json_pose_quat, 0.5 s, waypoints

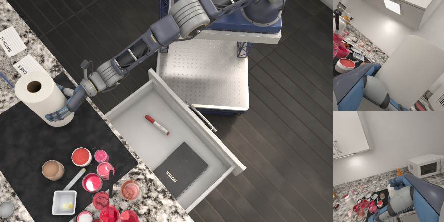R 438 -336 764, 85 26 -45, 30 -95 1, 81, tips 13 -10 103, 18 89 104, 3 90 105, -11 90 102. L 669 -581 411, 9 -100 0, -100 -9 0, 81, tips 12 15 101, 18 -93 102, 3 -92 104, -10 -93 100. Camera 1027 -194 1340, -36 -1 -93, -7 100 2
{"right": {"position": [0.438, -0.336, 0.764], "rotation": [0.074, -0.841, -0.132, -0.520], "gripper": 0.081, "thumb": [0.013, -0.010, 0.103], "index": [0.018, 0.089, 0.104], "middle": [0.003, 0.090, 0.105], "ring": [-0.011, 0.090, 0.102]}, "left": {"position": [0.669, -0.581, 0.411], "rotation": [0.477, 0.522, -0.478, 0.522], "gripper": 0.081, "thumb": [0.012, 0.015, 0.101], "index": [0.018, -0.093, 0.102], "middle": [0.003, -0.092, 0.104], "ring": [-0.010, -0.093, 0.100]}}

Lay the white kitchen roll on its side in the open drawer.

{"right": {"position": [0.437, -0.336, 0.764], "rotation": [0.074, -0.840, -0.132, -0.521]}, "left": {"position": [0.666, -0.579, 0.425], "gripper": 0.079, "thumb": [0.012, 0.007, 0.103], "index": [0.017, -0.087, 0.104], "middle": [0.003, -0.086, 0.105], "ring": [-0.010, -0.090, 0.102]}}
